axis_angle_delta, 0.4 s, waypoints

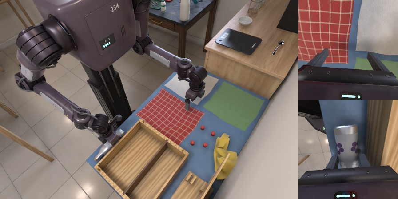R 185 -230 23, 1 0 -100, 100 1 1, 47. L 388 214 65, 0 0 -100, 1 100 0, 110. Base. Camera 647 -332 901, -45 39 -80, 75 65 -10

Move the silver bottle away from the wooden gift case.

right position: -0.1 0.7 6.5; rotation: -0.63 -0.50 -0.60 0.1; gripper: 3.5
left position: -3.2 2.0 1.7; rotation: 0.00 0.01 -1.00 11.8; gripper: 8.5
base: 0.0 0.0 0.0
